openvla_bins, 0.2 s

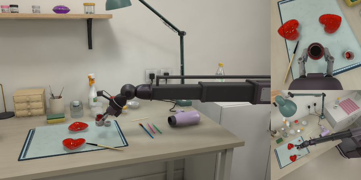R -164 146 1085, -68 70 20, 1 -27 96, 40. Camera 508, 0 -96 -26

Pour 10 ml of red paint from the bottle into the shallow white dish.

134 123 145 128 132 129 110
